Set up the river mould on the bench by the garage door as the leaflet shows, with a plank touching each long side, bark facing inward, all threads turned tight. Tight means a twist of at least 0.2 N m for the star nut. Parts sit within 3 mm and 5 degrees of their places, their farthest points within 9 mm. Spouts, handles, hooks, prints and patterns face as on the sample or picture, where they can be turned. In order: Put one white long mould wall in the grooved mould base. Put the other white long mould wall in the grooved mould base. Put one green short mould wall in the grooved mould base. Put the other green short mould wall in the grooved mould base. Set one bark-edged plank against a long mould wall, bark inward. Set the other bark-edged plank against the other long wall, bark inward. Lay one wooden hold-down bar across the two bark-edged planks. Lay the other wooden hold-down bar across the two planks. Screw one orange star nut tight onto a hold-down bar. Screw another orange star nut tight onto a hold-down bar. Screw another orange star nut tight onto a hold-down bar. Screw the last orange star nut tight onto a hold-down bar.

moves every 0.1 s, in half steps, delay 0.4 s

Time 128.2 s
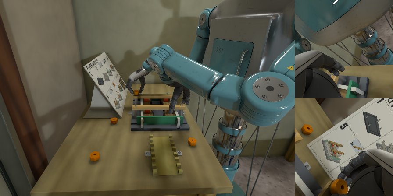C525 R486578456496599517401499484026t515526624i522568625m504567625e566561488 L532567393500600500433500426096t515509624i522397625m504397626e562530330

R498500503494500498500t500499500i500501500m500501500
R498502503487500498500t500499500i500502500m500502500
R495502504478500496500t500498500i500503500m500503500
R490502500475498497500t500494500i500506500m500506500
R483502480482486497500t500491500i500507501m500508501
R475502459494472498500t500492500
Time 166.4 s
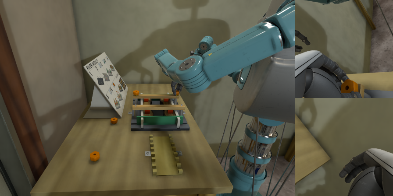C525 R574566521500600501474499596047t515515624i521578625m504578626e640560484 L541578459501600500426501432025t525474624i518431626m502438625e537530376

L506498499500458500500t494508501i503491499m502484500
L501500498500434500500t493506501i504494500m502487501
L500500500500426500500t495502501i504500501m502496501
L500500500500442500500t496493500i503504500m501504500
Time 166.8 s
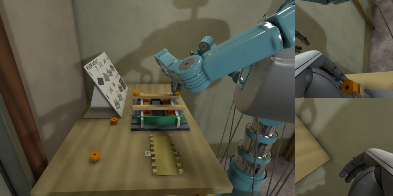C525 R574566521500600501474499596047t515515624i521578625m504578626e640560484 L541578459500600500427500432030t524476623i516428625m502435624e537530376

L502502501501472498500t498493500i501505500m500505500
Li500506500m500505500
L500502500500500500500t499496500i500505500m500504500
Lt499501500i500505500m500505500
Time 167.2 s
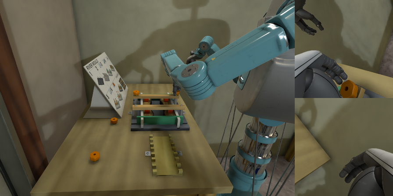C525 R575566521500600501474499596047t515515624i521578625m504578626e640560484 L541578459500600500463500407046t517483625i520422626m504422625e539534366

Li500505500m500505500
Li500505500m500505500
Li500503500m500505500
Li500499500m500505500
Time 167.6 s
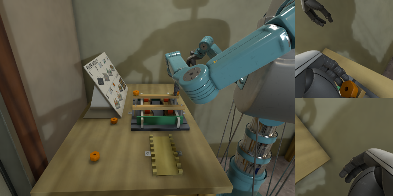C525 R575566521500600501474499596047t515515624i521578625m504578626e640560484 L541578459500600500470500405033t515476625i521428625m504428625e539535366

Li500499500m500502500
Lt501484496i500511497m500504498
Lt503472492i499519494m500508497
Lt502475493
L500500500500504500500t503473491i499519493m501509496
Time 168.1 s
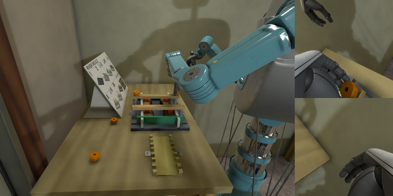C525 R575566521500600501474499596047t515515624i521578625m504578626e640560484 L541578459500600500470500405031t515478625i521431626m504434626e539535366

L500502500500528500500t504472490i500521493m501510496
L500504500500554500500t503474491i500519494m501509496
L501504498500570500500
L504504498500570500500t499470489i499523492
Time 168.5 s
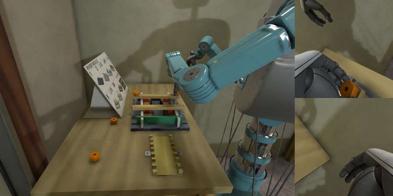C525 R575566521500600501474499596047t515515624i521578625m504578626e640560484 L541578459500600500469500405026t514475624i521433625m504435625e539535366

L504504498498546499500t496467487i499526490m500508497
Lt494464484i499529488m501508496
Lt491464485m501507497
hold
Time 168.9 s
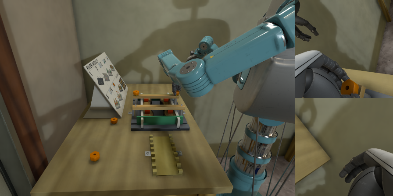C525 R574566521500600501474499596047t515515624i521578625m504578626e640560484 L541578460500600501432501426024t523473624i521432626m504438624e537531374

Lt490465485
L506502495t495482494i498515495m500504498
L506500495t500500499i499500500m500499500
L506498495t500501500i500499500
L506494495t499501500i501499500m500498500
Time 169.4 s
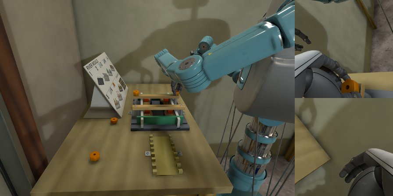C525 R574566521500600501474499596047t515515624i521578625m504578626e640560484 L541578460501600501428501431022t525473624i523433625m504439624e537530376

L505488496t499502500i501499500m500497500
L505478496t499502500i501498500m500497500
L498462493500496500500t498506501i500495500m501492500
L481448489500484500500t494507501i499494500m501488500
L463454480500470500500t493506501i499496500m501490501
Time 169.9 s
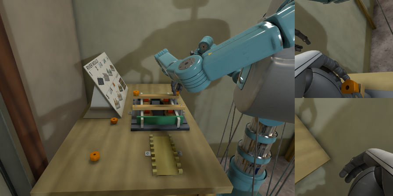C525 R574566521500600501474499596047t515515624i521578625m504578626e640560484 L541578459500600500427500432027t525475624i522430626m503437624e537530376

L445474470500454500500t493503500m500495501
L434492461500444500500i499500500
L431502462500442500500t497500500
L431504462500442500500e498496439
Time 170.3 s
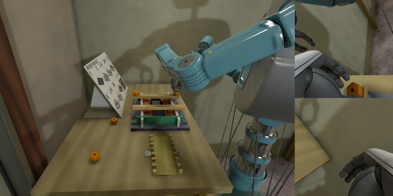C525 R575566521500600501474499596047t515515624i521578625m504578626e640560484 L539570458500600500432500427041t522481624i522424626m504426625e534527372

L431506462500442500500
L431506462500440500500
L431506462500440500500
L431506462500442500500
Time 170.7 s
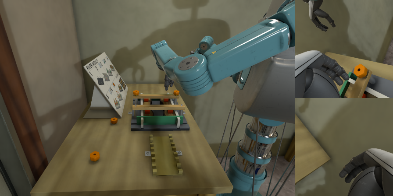C525 R575566521500600501474499596047t515515624i521578625m504578626e640560484 L525568450500600500466500406044t516482624i521424626m504424625e533527359

L431506462500442500500
L431504462500442500500
L431504462499442502500
L431506462499442502500
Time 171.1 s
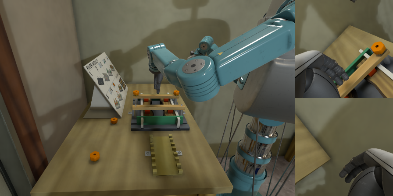C525 R575566521500600501474499596047t515515624i521578625m504578626e640560484 L511569442501600500508500400044t516482625i521424626m504424625e534526350

L431506462499440502500
L431506462502440501500
L431506462502442501500
L431508462500442500500
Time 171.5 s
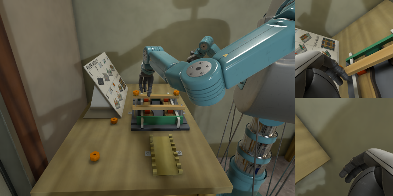C525 R575566521500600501474499596047t515515624i521578625m504578626e640560484 L496570434500600500548500412044t516482625i521424626m504424625e535527346

L431510462499442502500
L433520463499442502500
L435534464499442502500
L443550470500450500500
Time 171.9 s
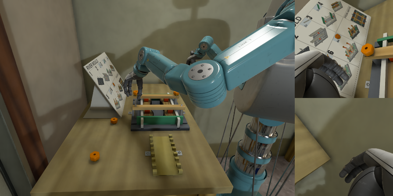C525 R575566521500600501474499596047t515515624i521578625m504578626e640560484 L481571426500600501580500441044t515482625i521424626m504424625e536528347

L457564478500464500500
L472564484499476502500
L486548492499486502500
L494526498499494502500
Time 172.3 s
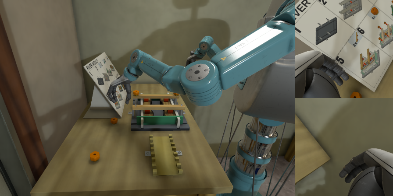C525 R575566521500600501474499596047t515515624i521578625m504578626e640560484 L467577418500600501598500479044t515482625i521424626m504424625e536530355

L498510499
hold
hold
hold
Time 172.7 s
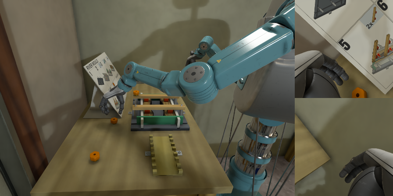C525 R575566521500600501474499596047t515515624i521578625m504578626e640560484 L462588415500600500600500495044t515482625i521424626m504424625e537532360

L500508500
L500518500e499498504
L500530500501500498500e501500508
L500536500t500497500i500504500m500503500e503504512
L500534500t500495500i500506500m500505500
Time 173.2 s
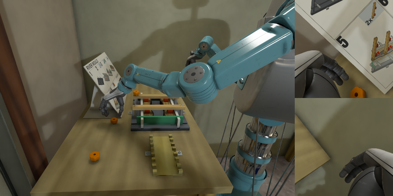C525 R575566521500600501474499596047t515515624i521578625m504578626e640560484 L462589415500600500600500495044t515482625i521424626m504424625e537532360

L500524500i500506500m500505500
L500512500t500495500i500507500m500505500
Lt499496500i500507500m500505500
Lt499496500i500507500m500505500
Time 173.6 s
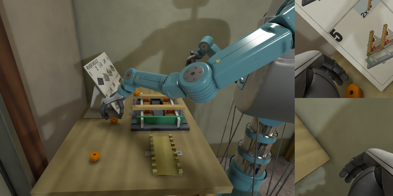C525 R575566521500600501474499596047t515515624i521578625m504578626e640560484 L462595415500600500600500495041t516481625i521426626m504425625e538533363

Lt500501500i500501500m500505500
Li500500499m500505500
L500502500t501495499i500506499m500501500
Lt501487498i500510498m500501499
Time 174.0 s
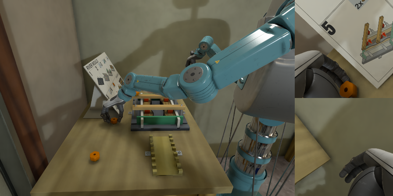C525 R575566521500600501474499596047t515515624i521578625m504578626e640560484 L462597415500600500600500495030t515477625i521433626m504431625e538533363

Lt500484497i500511498m501502499
Lm501503499
L500500500i499510497
L500492500t502485497
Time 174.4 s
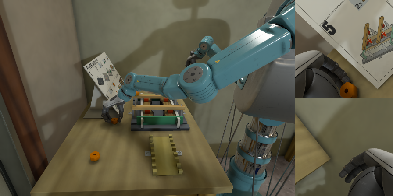C525 R575566521500600501474499596047t515515624i521578625m504578626e640560484 L462598415500600500600500495029t515478625i521435626m504434626e538533363

L500484500
L500470500i499510497m500504498
L500460500t503485496i499511497
L500464500t503484496
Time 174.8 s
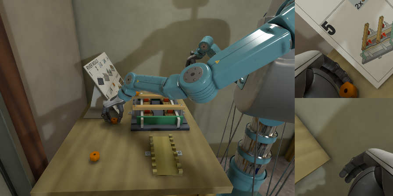C525 R575566521500600501474499596047t515515624i521578625m504578626e640560484 L462597415500600500600500495027t514477625i522435626m504434626e538533363

L500476500
L499488502i499512496
Lt502484496
Lm500505499
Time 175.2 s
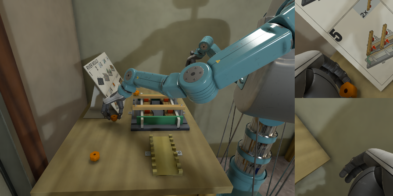C525 R575566521500600501474499596047t515515624i521578625m504578626e640560484 L462591415500600500600500495027t514476625i521435626m504434625e537532360

hold
Lt503483496
L504496501500496500500t503482495i499513496
L514488505500490500500
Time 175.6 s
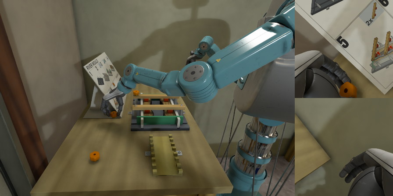C525 R575566521500600501474499596047t515515624i521578625m504578626e640560484 L462589415500600500600500495027t515476625i521435626m504434625e537531360

L530472510500480500500
L548452516498466499500
L563438522498454499500
L576432529498446499500
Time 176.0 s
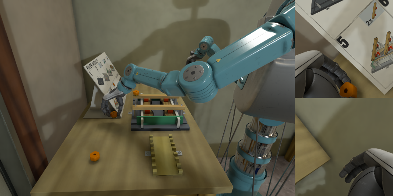C525 R575566521500600501474499596047t515515624i521578625m504578626e640560484 L462588415500600501600500497027t515476624i521435626m504434625e537532360

L577446527498444499500
L569470524498448499500e507506548
L553496516498462499500
L530514510498480499500
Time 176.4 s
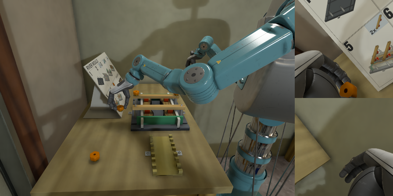C525 R575566521500600501474499596047t515515624i521578625m504578626e640560484 L473578419500600500597500523027t515476624i521435626m504434625e538533364

L512520504500492497500
hold
hold
hold
